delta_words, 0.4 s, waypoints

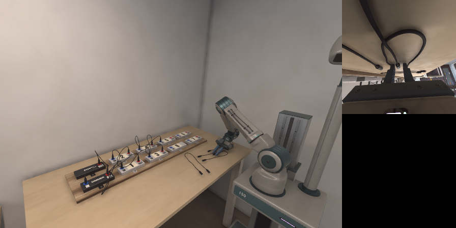R 365 631 1083, -66 65 -39, 51 0 -86, 21. Base. Camera 646, 1 30 96, 100 -4 0

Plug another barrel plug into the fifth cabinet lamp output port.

R down 2 close 5 B500500500
